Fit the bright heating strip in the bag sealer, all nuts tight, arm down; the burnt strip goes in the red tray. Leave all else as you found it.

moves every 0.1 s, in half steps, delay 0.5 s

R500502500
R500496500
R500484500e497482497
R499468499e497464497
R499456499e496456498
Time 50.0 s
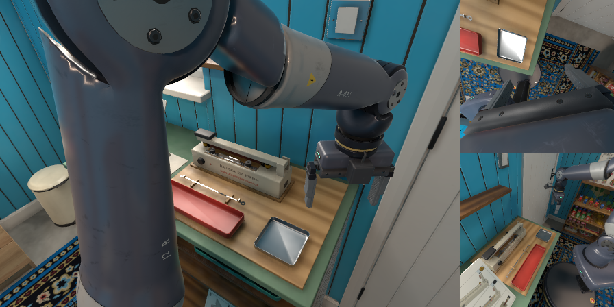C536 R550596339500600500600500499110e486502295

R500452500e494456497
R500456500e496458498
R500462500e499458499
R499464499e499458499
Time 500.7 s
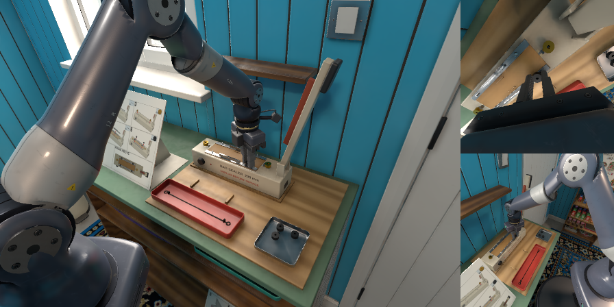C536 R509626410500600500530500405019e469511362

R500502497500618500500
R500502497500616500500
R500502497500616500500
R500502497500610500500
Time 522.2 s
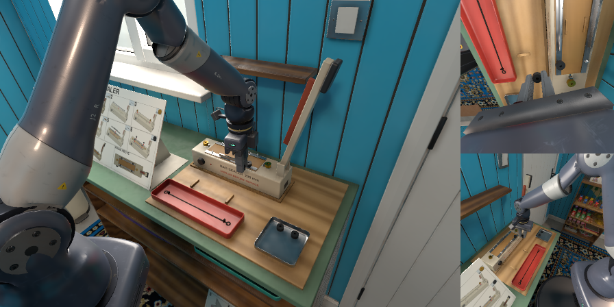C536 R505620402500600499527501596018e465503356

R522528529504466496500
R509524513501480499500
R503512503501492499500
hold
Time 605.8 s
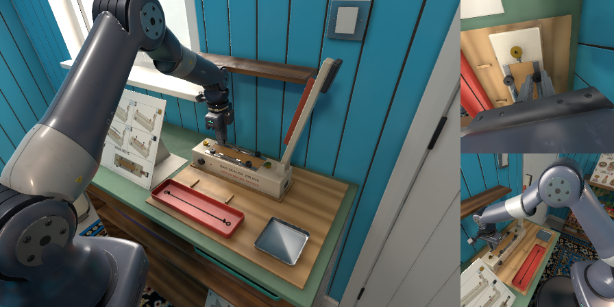C536 R488626441502600504560495580018e457518377

R500502500504608504500
R501500499504608504500
R501500499505608506500
R501500499505608506500
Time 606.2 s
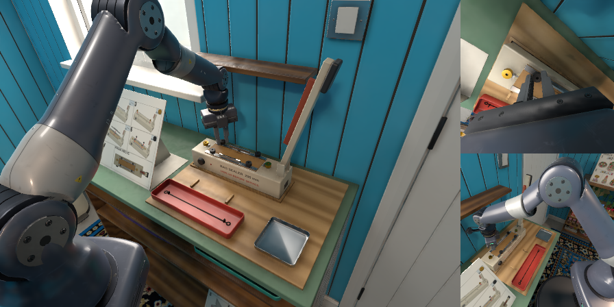C536 R488626441503600504599497510018e457519377

R501500499504608504500
R501500499504610504500
R501500499504608504500
R501500499504608504500
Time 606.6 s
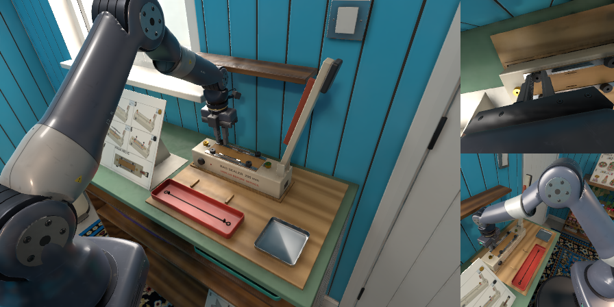C536 R488626441503600504574500433018e457519377

R501500499506608503500
R500500497506608503500
R500500497504608504500
R500500497504600504500
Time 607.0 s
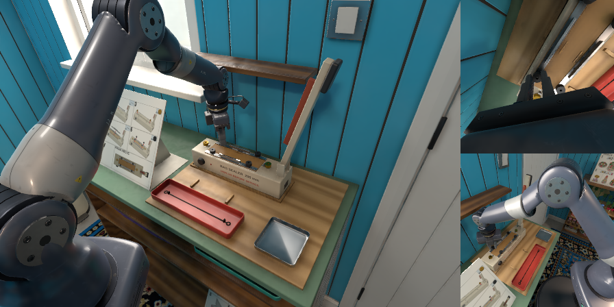C536 R488626441503600503501503400018e457519377

R500500497501562501500
R500500497500524500500
hold
hold
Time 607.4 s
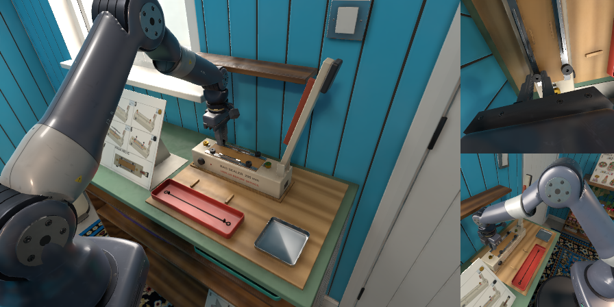C536 R488626441503600504428505431018e457519377

R500500497500480500506
R500500497500458497500
R501502499499430496500
R499502499496406496500
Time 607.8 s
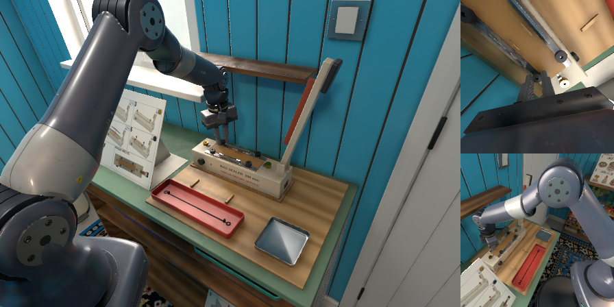C536 R488626441503600504411504454018e457519377

R499502499496396496500
R499500499499392496500
R500500497499392496500
R501500499496392496500
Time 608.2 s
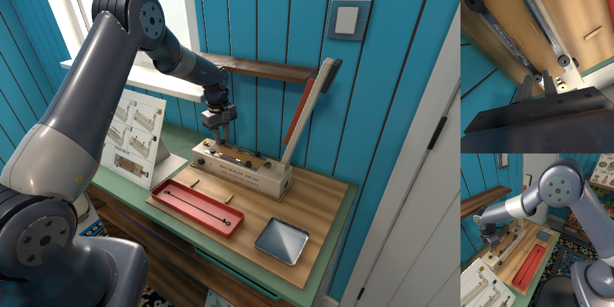C536 R489626441503600504430505429024e457519377

R500502500496392496500
R499502499496392496500
R500500497497392494500
R500500497499392496500
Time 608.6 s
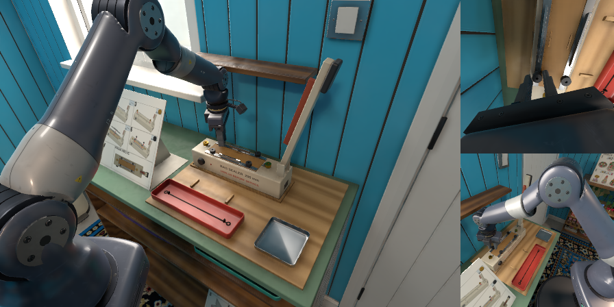C536 R488626441503600505503504400024e457518377

R500500497497392497500
R499502499496392496500
R499502499497392494500
R499500499497392494500
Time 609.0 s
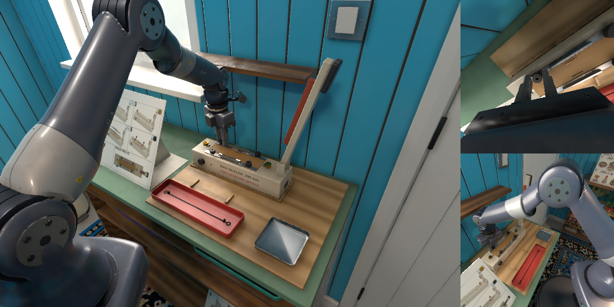C536 R489626441503600504576500434024e457519377

R500500497497394494500
R499500499496392496500
R499502499496390496500
R500502500499392496500
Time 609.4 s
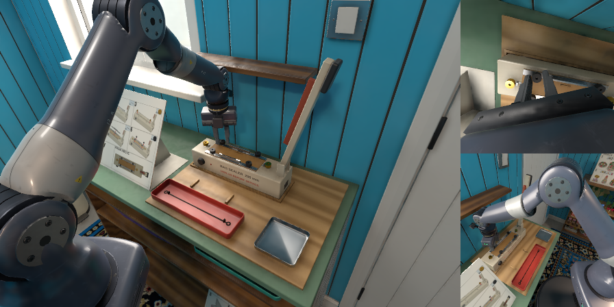C536 R488626441503600504599497512024e457519377

R501500499499392496500
R500500497497394494500
R500500497497394494500
R499500499496398496500
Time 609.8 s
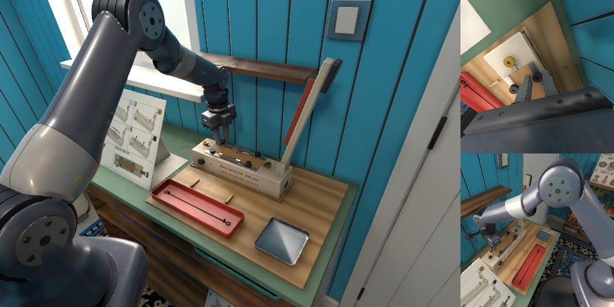C536 R488626441503600504559495581024e457519377

R500502497497438497500
R499502499500480500500
hold
hold
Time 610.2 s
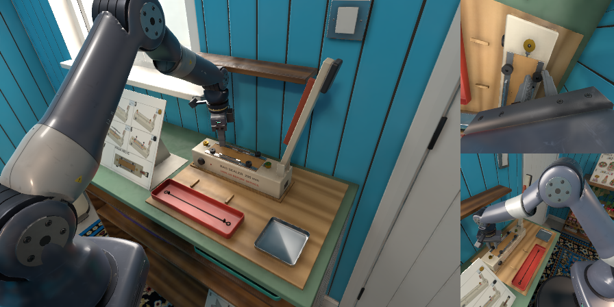C536 R488626441503600504480496598024e457519377

R501500499500518500492
R501500499501540501500
R500502497503570503500
R500502497503596503500
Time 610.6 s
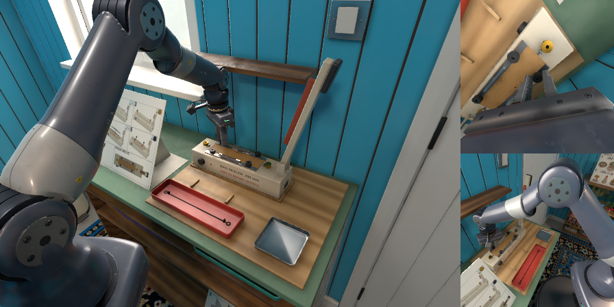C536 R488626441502600504454498589024e457519377

R499502499504606504497
R499502499504606504500
R499502499504608504500
R499502499504608504500
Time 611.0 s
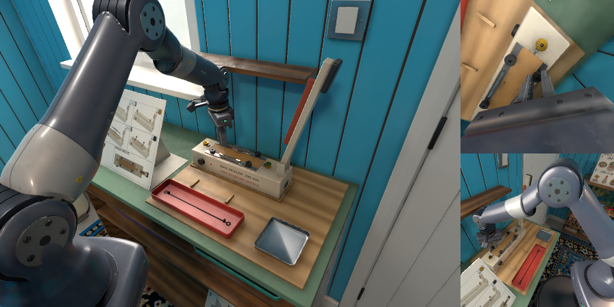C536 R489626441502600504483497598018e457519377

R499502499504608504500
R499502499503608506500
R500502500503608506500
R500502500504608504500
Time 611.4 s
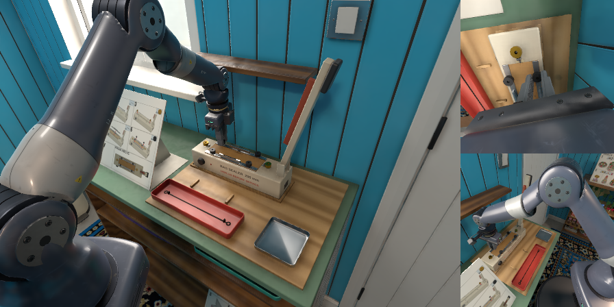C536 R488626441503600504560495580018e457519377

R500502500504608504500
R501502499504608504500
R501502499504608504500
R501502499504608504500
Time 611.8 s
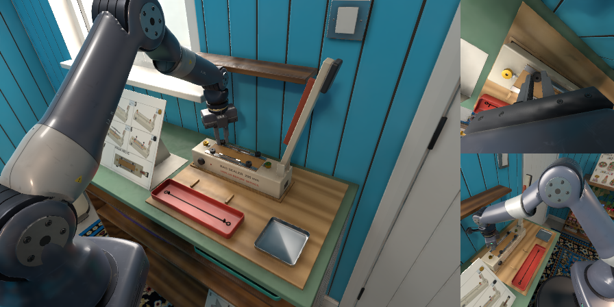C536 R488626441503600503599497510018e457519377

R501502499504608504500
R501500499504608504500
R501500499504608504500
R501500499506610503500
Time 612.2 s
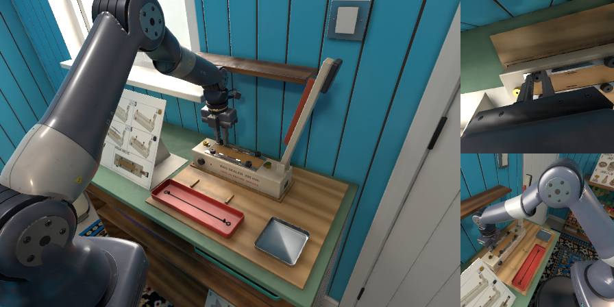C536 R488626441503600503575500434018e456519377

R501500499506610503500
R501500499505608506500
R501500499505608506500
R500500497503600503500
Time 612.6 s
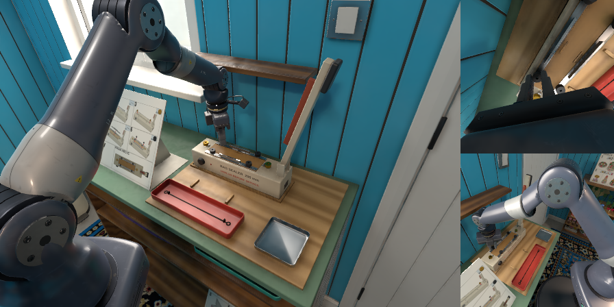C536 R488626441503600503502503400018e457519377

R500500497503562500500
R500500497503520500500
hold
hold
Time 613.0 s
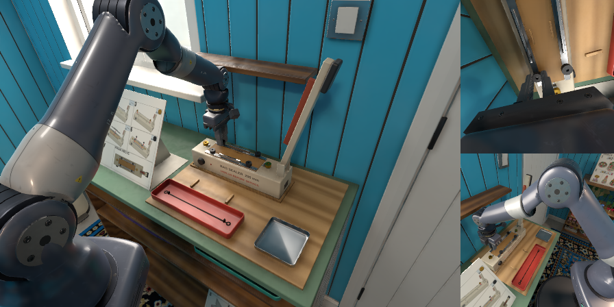C536 R488626441502600504427504431018e457519377

R500500497499482499506
R500500497497460497500
R500502497499430496500
R501502499499404496500
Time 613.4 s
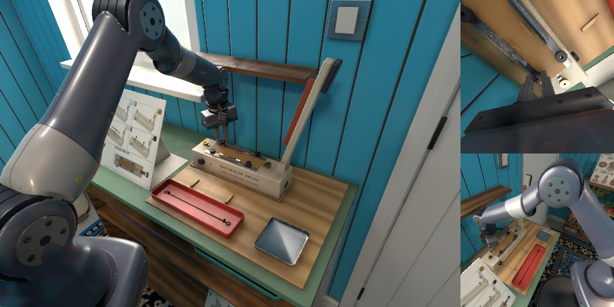C536 R488626441503600504411504454018e457519377

R501500499497394497500
R499500499496392496500
R499502499497392494500
R499502499497392494500
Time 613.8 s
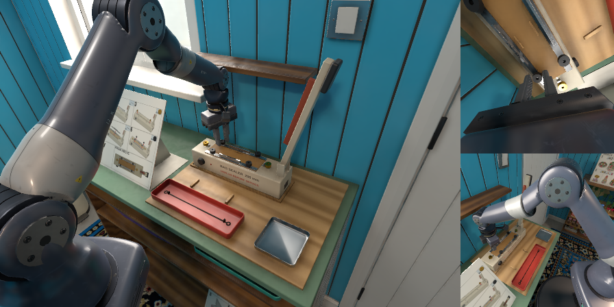C536 R488626441503600504429505430024e457519377

R500500497496392496500
R499500499497392497500
R499502499497392497500
R500502497497392494500
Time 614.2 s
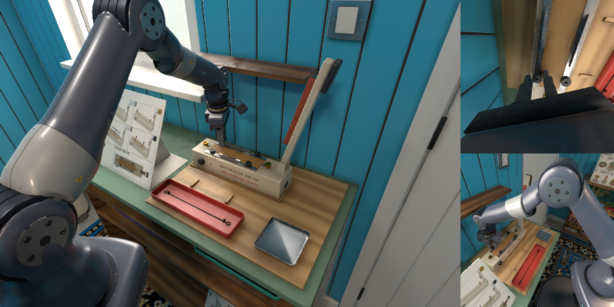C536 R489626441503600504503504400024e457519377

R501500499497392494500
R499500499497392494500
R499502499496392496500
R499500499496392496500
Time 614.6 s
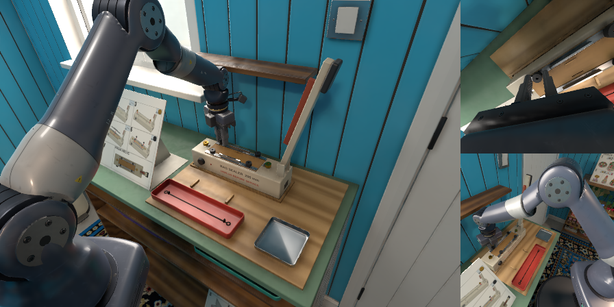C536 R488626441502600504576501434024e457519377

R500500497496392496500
R500500497499392496500
R501502499499392496500
R501502499497392494500
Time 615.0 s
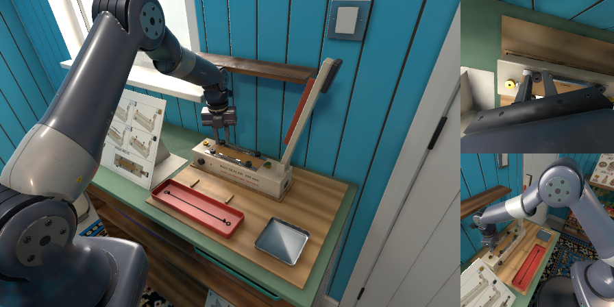C536 R488626441503600504599497511024e457519377

R499500499497392494500
R499500499496392496500
R499500499496392496500
R499502499499400496500
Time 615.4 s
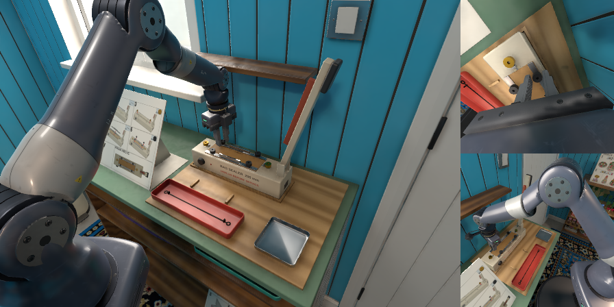C536 R489626441503600504559495581024e457519377

R500500497500438497500
hold
hold
hold
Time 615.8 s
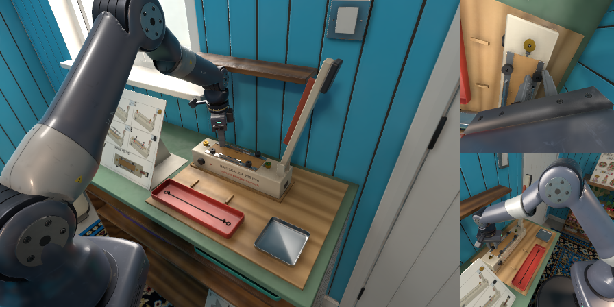C536 R488626441503600504480497598024e457519377

R499502499500518500491
R499502499501540501500
R499502499503570503500
R500502497503594506500
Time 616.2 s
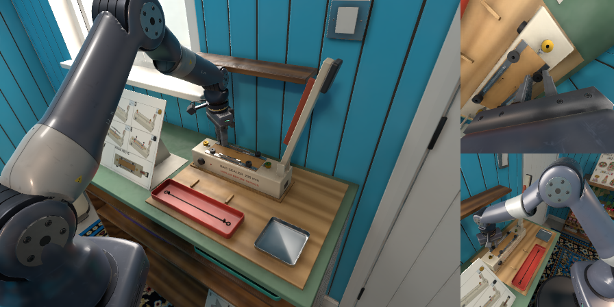C536 R489626441503600504454498589024e457519377

R500502497503606506500
R500502497504610504500
R500502497504610504500
R500502497504606504500
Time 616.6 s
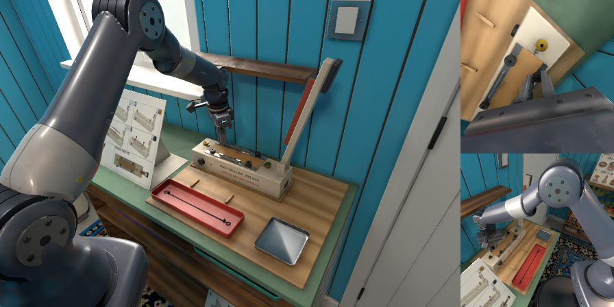C536 R488626441503600504483496598018e457519377

R500502497503608506500
R500502497503608506500
R501502499503608506500
R501502499504608504500
